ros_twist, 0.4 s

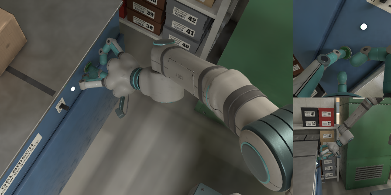R 311 689 683, 0 82 -58, -1 58 82, 18, tips 0 0 179, 25 14 132, -25 14 132. Camera -30 365 1695, 32 13 -94, 49 -87 4

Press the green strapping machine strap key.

twist: {linear: {x: -0.001, y: -0.031, z: 0.006}, angular: {x: 0.00, y: 0.00, z: 0.00}}
gripper: {position: 0.019}
thumb: {thumb_x: 0.000, thumb_y: 0.000, thumb_z: 0.000}
index: {index_x: 0.000, index_y: 0.000, index_z: 0.000}
middle: {middle_x: 0.000, middle_y: 0.000, middle_z: 0.000}
